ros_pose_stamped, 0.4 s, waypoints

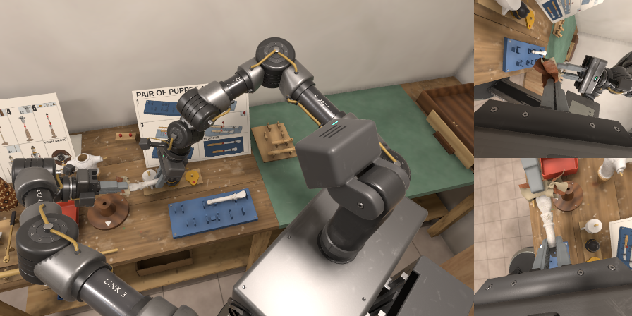R 546 38 230, 21 42 -89, 88 -47 -1, 14. L 590 128 250, -44 -82 -38, -16 -34 93, 2. Base. Camera 49 292 1047, 38 -47 -80, -73 -68 5
right_pose: {position: {x: 0.5459, y: 0.0377, z: 0.2297}, orientation: {x: -0.833, y: -0.499, z: -0.201, w: 0.129}}
right_gripper: {position: 0.0135}
left_pose: {position: {x: 0.5903, y: 0.1283, z: 0.2502}, orientation: {x: 0.807, y: -0.196, z: -0.140, w: 0.540}}
left_gripper: {position: 0.0016}
base: {forward: 0.0000, left: 0.0000, turn_left: 0.000}

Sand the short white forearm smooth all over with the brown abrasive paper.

right_pose: {position: {x: 0.5463, y: 0.0381, z: 0.2297}, orientation: {x: -0.833, y: -0.499, z: -0.203, w: 0.130}}
right_gripper: {position: 0.0000}
left_pose: {position: {x: 0.6058, y: 0.1396, z: 0.2434}, orientation: {x: 0.813, y: -0.197, z: -0.140, w: 0.530}}
left_gripper: {position: 0.0000}
base: {forward: 0.0001, left: 0.0000, turn_left: 0.000}
